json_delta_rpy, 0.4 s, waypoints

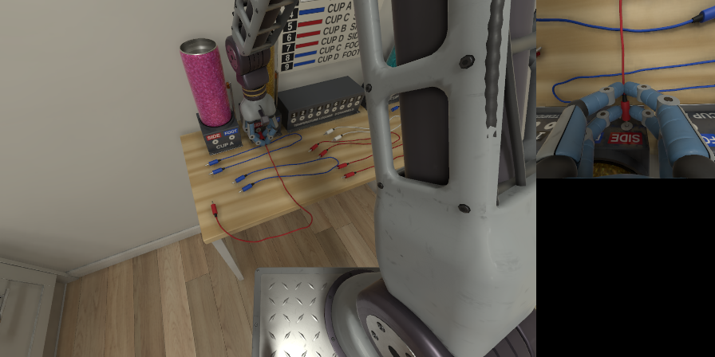R 779 208 45, -1 -10 -99, -33 94 -9, 0, tips 18 -8 146, 18 5 146, -18 12 146, -18 -13 146. Base. Head 0 55. Camera 304 190 493, 58 0 -82, 0 -100 0

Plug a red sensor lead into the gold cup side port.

{"arm": {"position": {"x": 3.0, "y": 1.3, "z": 0.8}, "rotation": {"roll": 0.0, "pitch": -0.1, "yaw": 0.0}, "thumb": {"thumb_x": 0.0, "thumb_y": 2.9, "thumb_z": -1.0}, "index": {"index_x": 0.0, "index_y": -3.0, "index_z": -2.3}, "middle": {"middle_x": 0.0, "middle_y": -3.8, "middle_z": -1.4}, "ring": {"ring_x": 0.0, "ring_y": 3.7, "ring_z": -1.8}}}
